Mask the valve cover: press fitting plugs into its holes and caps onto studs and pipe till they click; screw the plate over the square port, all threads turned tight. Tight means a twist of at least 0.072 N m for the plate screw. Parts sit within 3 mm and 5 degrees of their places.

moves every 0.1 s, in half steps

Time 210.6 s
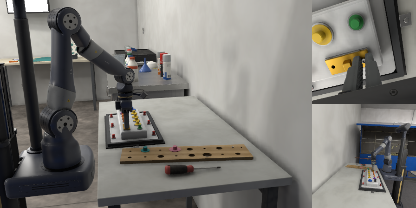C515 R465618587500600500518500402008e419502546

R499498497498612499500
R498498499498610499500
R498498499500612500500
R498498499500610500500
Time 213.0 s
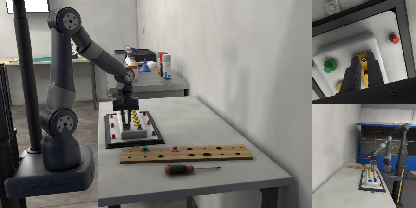C515 R465618587500600500403500476013e419502546

R499500497502390501500
R501498498502390501500
R501498498500388500500
R501500498500388500500
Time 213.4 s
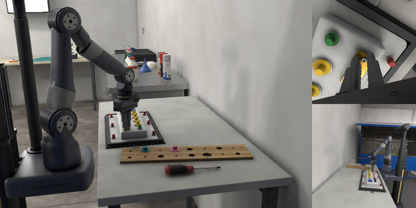C515 R465618587500600500452500412013e419502546

R498500499502388501500
R498500499502390501500
R501500498500390500500
R501498498500390500500
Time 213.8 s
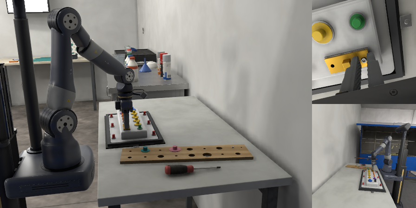C515 R465618587500600500532500405013e419502546

R501498498502388501500
R499500497502388501500
R498500499500390500500
R500500500500388500500
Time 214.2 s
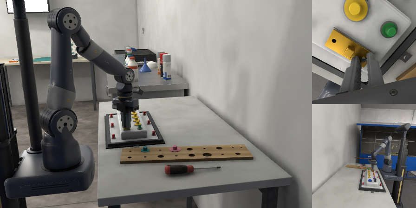C515 R465618587500600500591500459013e419502546

R501498498502390501500
R501498498502388501500
R499500497500388500500
R498500499500388500500
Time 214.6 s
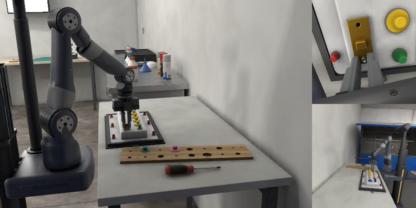C515 R465618587500600500591500540013e419502546

R500500500502388501500
R501498498502388501500
R501500498503388499500
R499500497501390498500
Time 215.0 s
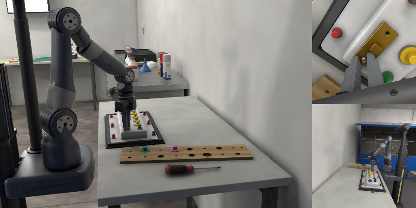C515 R465618587500600500542500591013e419502546

R499500497500390500500
R500498500500388500500
R500498500502396501500
R500498500502436501500
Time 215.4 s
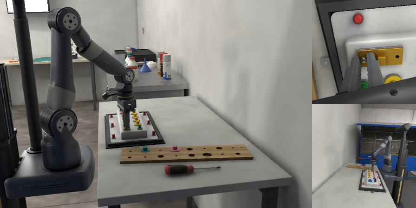C515 R465618587500600500457500590013e419502546

R501500498500478500500
R501500498500496500500
hold
hold
R499500497500500500487
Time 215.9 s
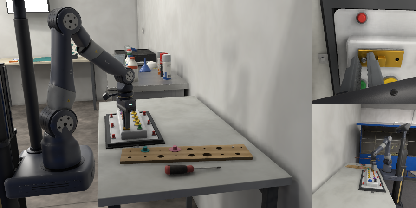C515 R465618587500600500453500588013e419502546

hold
hold
hold
R501498498500508500500
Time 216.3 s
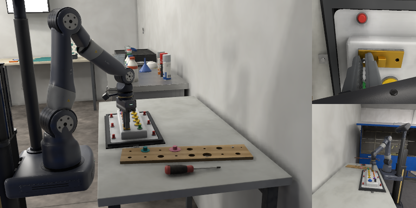C515 R465618587500600500453500588008e419502546

R501498498500546500500
R501498498500588500500
R501498498498606499500
R501498498498610499500
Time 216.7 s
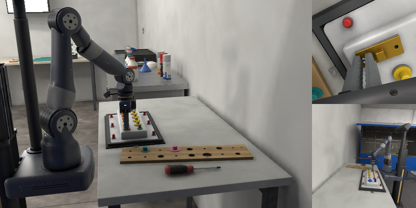C515 R465618587500600500505500600008e419502546

R501498498498612499500
R501498498498610499500
R501498498498612499500
R501498498498612499500
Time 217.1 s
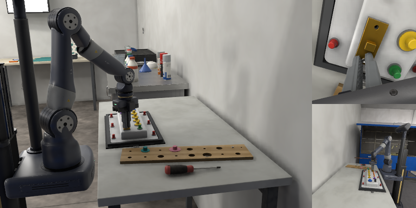C515 R465618587500600500577500563008e419502546

R499498497500610500500
R499498497500612500500
R499498497498612499500
R499498497498612499500
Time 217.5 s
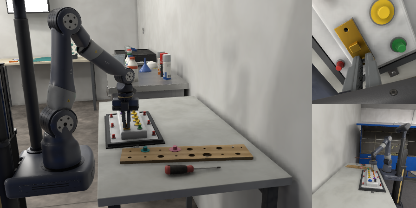C515 R465618587500600500599500486008e419502546

R499498497500612500500
R499498497500610500500
R499498497500610500500
R499498497497612501500
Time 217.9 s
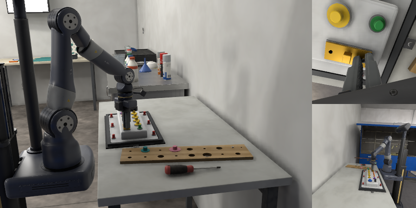C515 R465618587501600500557500418008e418502546

R499498497499612502500
R499498497500604500500
R498498499500580500500
R498498499498554499500
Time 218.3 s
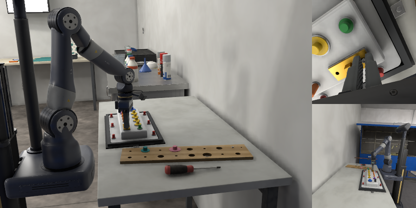C515 R465618587500600500487500401007e419502546

R498498499500540500500
R498498499500538500500
R498498499500536500500
R498498499500540500500
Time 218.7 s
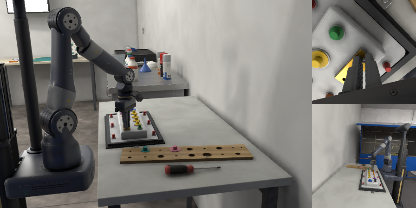C515 R465618587500600500459500409007e419502546

R498498499500568500500
R498498499500596500500
R498498499500608500500
R498498499500612500500
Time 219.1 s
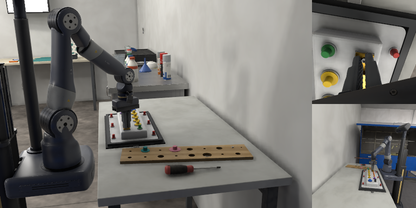C515 R465618587500600500419500442007e419502546

R498498499500612500500
R498498499500610500500
R498498499500610500500
R500498500500604500500
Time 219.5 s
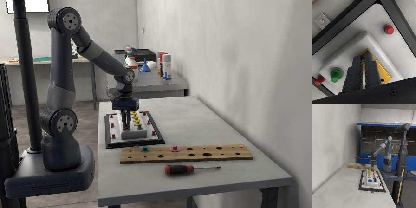C515 R465618587500600500402500520007e419502546

R500498500500566500500
R500498500500524500500
R500498500500504500500
hold
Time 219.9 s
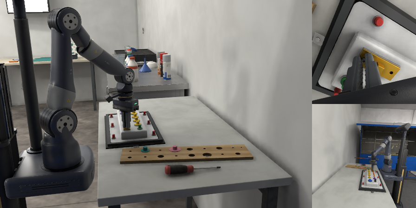C515 R465618587500600500417500556007e419502546

R500498500500500500510
R500498500500500500505
hold
R499500497
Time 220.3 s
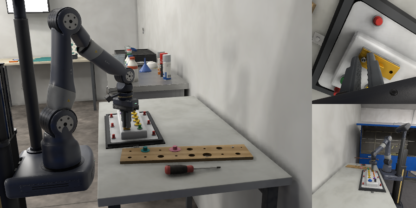C515 R465618587500600500417500556012e419502546

R499500497500492500500
R499500497500454500500
R501498498502412501500
R501498498502394501500
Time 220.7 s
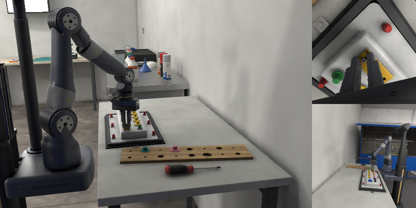C515 R465618587500600500404500527012e419502546

R501500498502390501500
R498500499500390500500
R498500499500390500500
R499498497502388501500
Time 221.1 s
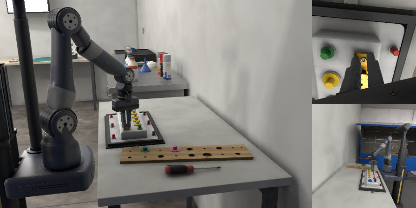C515 R465618587500600500421500438012e419502546

R501500498502390501500
R501500498502390501500
R500500500500388500500
R500498500500390500500
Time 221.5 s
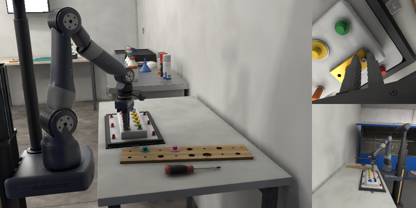C515 R465618587500600500491500400012e419502546

R500498500502390501500
R499500497502388501500
R499500497502388501500
R501498498500390500500
